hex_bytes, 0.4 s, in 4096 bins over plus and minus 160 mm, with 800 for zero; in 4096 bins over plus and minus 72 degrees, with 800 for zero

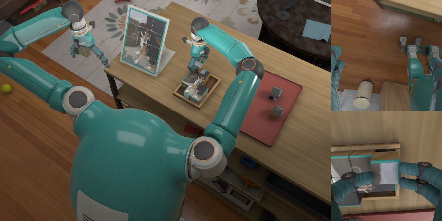R 93 1115 919, 0 100 1, 58 -1 81, 33, tips 0 -26 130, 12 24 131, -12 24 131. L -343 948 829, 0 100 0, 90 0 -43, 126, tips 0 75 145, 12 -74 147, -12 -74 147. Base. Camera 1191, -4 85 52, 100 5 0

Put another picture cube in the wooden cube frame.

7DC7CE870800800800DA5800800800800800800800800800800800800800800800000800800800800800800800800800800800800
